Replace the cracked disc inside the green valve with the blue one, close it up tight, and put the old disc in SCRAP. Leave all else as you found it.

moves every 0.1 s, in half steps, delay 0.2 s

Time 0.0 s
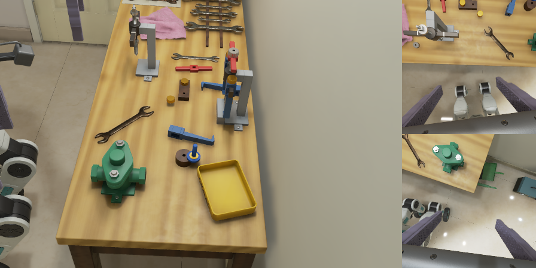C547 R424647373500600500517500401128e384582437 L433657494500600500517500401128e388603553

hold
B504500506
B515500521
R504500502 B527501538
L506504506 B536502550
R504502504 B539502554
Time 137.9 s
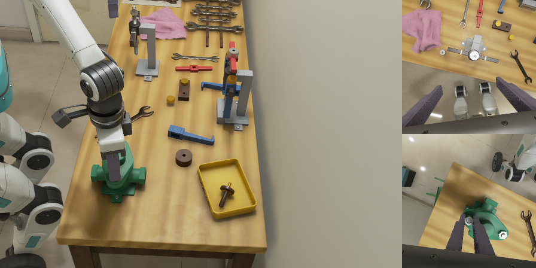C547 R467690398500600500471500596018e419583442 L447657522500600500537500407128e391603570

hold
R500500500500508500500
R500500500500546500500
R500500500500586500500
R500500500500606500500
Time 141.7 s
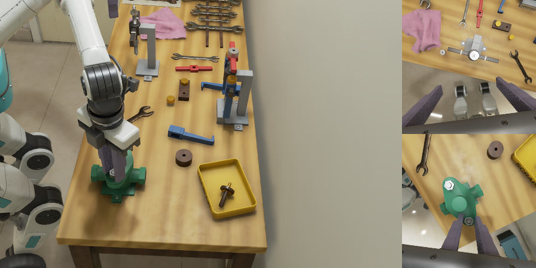C547 R467690398500600500585500448027e434606464 L447657522500600500537500407128e391603570

R500500500500394500500e480464478
R500500500500394498500
R500500500500394498500
R500500500500394500500e478464468
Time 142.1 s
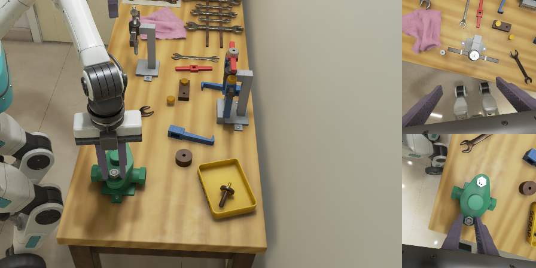C547 R467690398500600500594500535027e429596458 L447657522500600500537500407128e391603570

R500500500500394500500
R500498500500396500500
R498500500500396500500
R500500500500394500500
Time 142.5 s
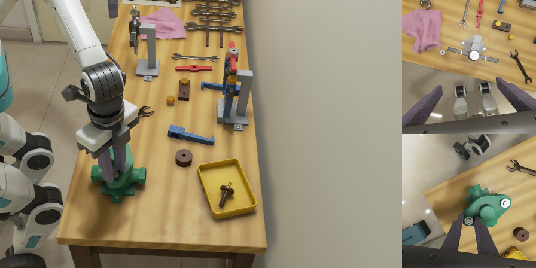C547 R467690398500600500548500587027e426590452 L447657522500600500537500407128e391603570

R500500500500394500500e474470450
R500498500500394500500e480478462
R500500500500396500500e490490482
R500500500500396500500e496498494
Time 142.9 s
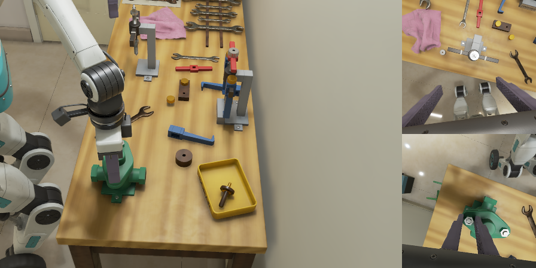C547 R467690398500600500471500596027e420584443 L447657522500600500537500407128e391603570

R500500500500394500500e500500498
R500500500500394500500e500500500
R500500500500394500500e500500500
R500500500500402500500e496496490
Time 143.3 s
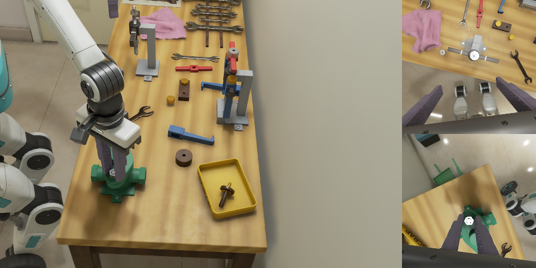C547 R467690398500600500411500545027e419583441 L447657522500600500537500407128e391603570

R500500500500440500500
R500500500500478500500
hold
R500500500500502500473
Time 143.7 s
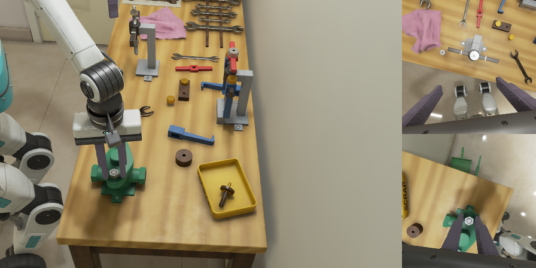C547 R467690398500600500402500480027e418582439 L447657522500600500537500407128e391603570

hold
hold
hold
hold
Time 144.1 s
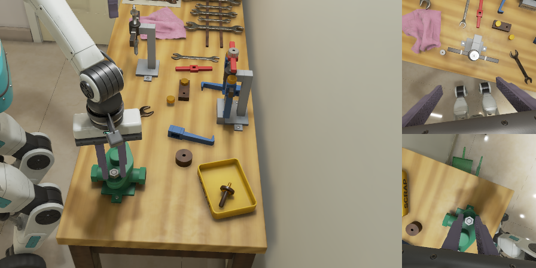C547 R467690398500600500402500480027e418582439 L447657522500600500537500407128e391603570

hold
hold
hold
R500500500500546500500
R500500500500592500500
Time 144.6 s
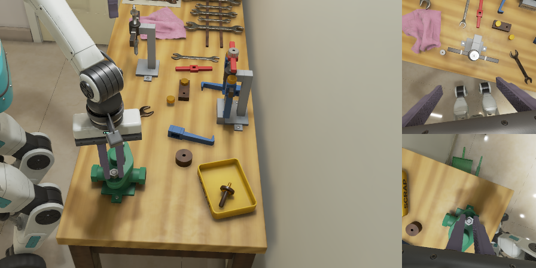C547 R467690398500600500402500480018e418582439 L447657522500600500537500407128e391603570

R500500500500608500500
R500500500500608500500
R500500500500608500500
R500500500500610500500
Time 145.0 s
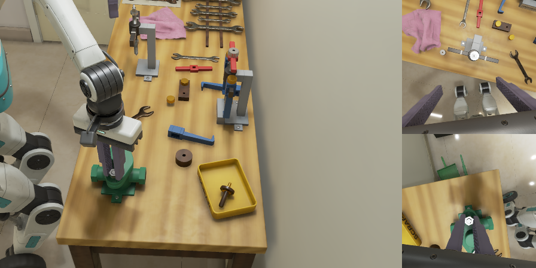C547 R467690398500600500415500553018e423587449 L447657522500600500537500407128e391603570

R500500500500610500500
R500500500500610500500
R500500500500608500500
R500500500500608500500
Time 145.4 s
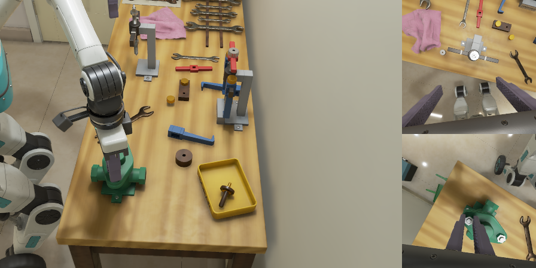C547 R467690398500600500482500598018e429595457 L447657522500600500537500407128e391603570

R500500500500610500500
R500500500500610500500
R500500500500610500500e514530516
R500500500500610500500
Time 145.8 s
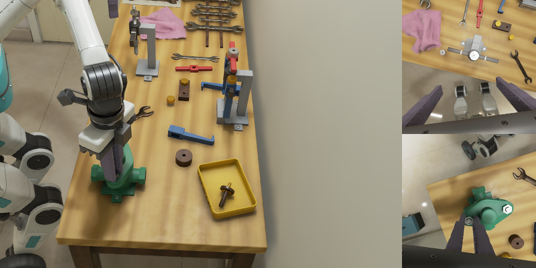C547 R467690398500600500561500579018e433604463 L447657522500600500537500407128e391603570

R500500500500608500500
R500500500500608500500
R500500500500610500500e512528510
R500500500500610500500
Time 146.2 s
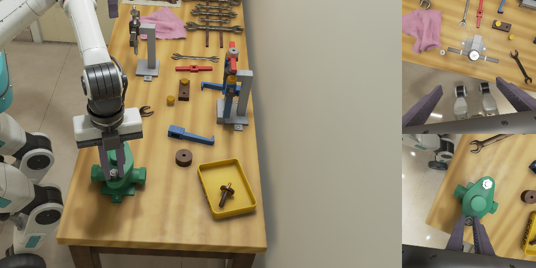C547 R467690398500600500598500519018e436609465 L447657522500600500537500407128e391603570

R500500500500610500500
R500500500500610500500
R500500500500610500500e508524506
R500500500500610500500
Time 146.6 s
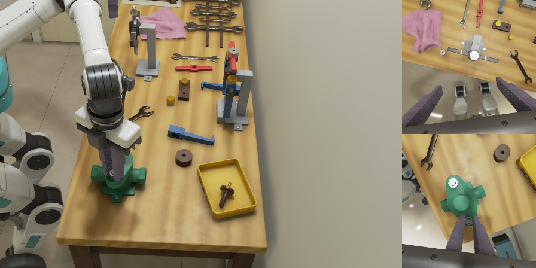C547 R467690398500600500573500432018e439618468 L447657522500600500537500407128e391603570

R500500500500610500500
R500500500500602500510
R500500500500564500509
hold
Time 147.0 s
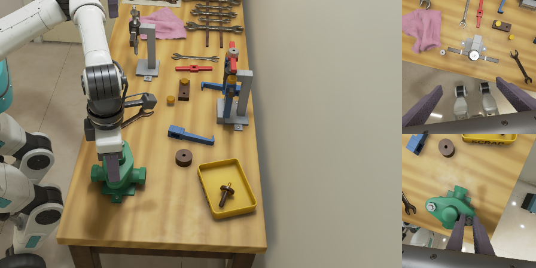C547 R467691398500600500501500400018e441624469 L447657522500600500537500407128e391603570

hold
hold
hold
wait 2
R500500500500456500500e494482498
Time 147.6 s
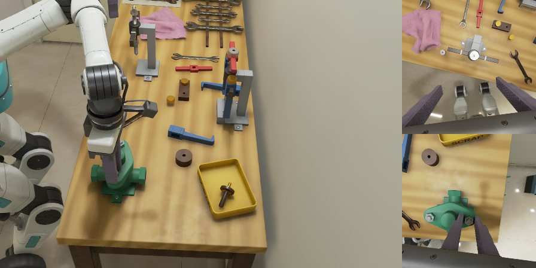C547 R467691398500600500491500400027e441624469 L447657522500600500537500407128e391603570

R500500500500412500500
R500500500500396500500
R500500500500394500500
R500500500500394500500e490470496
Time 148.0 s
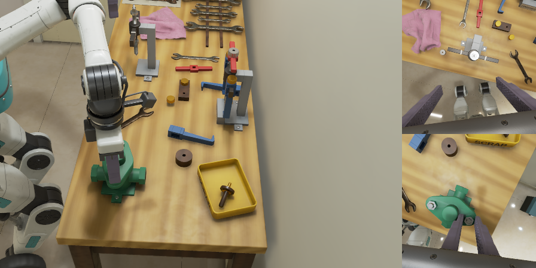C547 R467691398500600500543500410027e440620468 L447657522500600500537500407128e391603570

R500500500500394500500
R500500500500394500500
R500500500500394498500
R500500500500394498500e484468492
